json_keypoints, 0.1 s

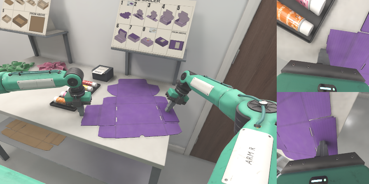R 735 -213 20, -15 34 -93, 37 -85 -37, 0. L 551 205 12, 0 0 -100, 40 -92 0, 0. Base. Camera 108 -194 521, 81 20 -55, 28 -96 7
{"right": {"points": [753.0, -254.5, 131.0, 731.6, -204.7, 23.4, 739.1, -221.7, 16.0]}, "left": {"points": [550.5, 205.3, 132.0, 554.7, 196.3, 12.0, 546.8, 214.6, 12.0]}, "base": [0.0, 0.0, 0.000]}

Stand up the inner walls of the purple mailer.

{"right": {"points": [751.8, -252.7, 119.1, 730.2, -203.0, 11.6, 737.6, -220.0, 4.1]}, "left": {"points": [551.7, 201.5, 134.8, 556.3, 191.9, 14.8, 548.4, 210.3, 14.8]}, "base": [-0.1, 0.0, 0.000]}
